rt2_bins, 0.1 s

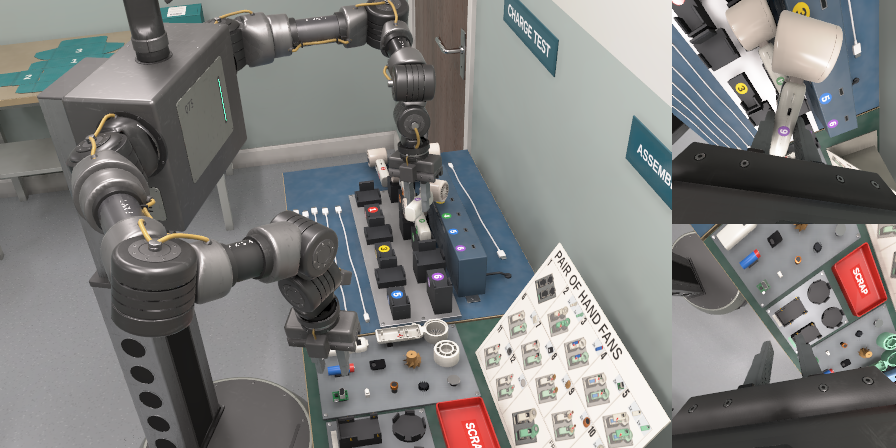R 444 -337 203, 6 12 -99, 100 -1 6, 32. L 507 206 169, 7 -10 -99, 95 -30 10, 26. Base. Camera 717 -1147 1105, -24 78 -58, 97 24 -8

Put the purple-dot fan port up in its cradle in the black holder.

0 128 128 128 128 128 128 182 138 111 124 131 131 150 228 128 128 128
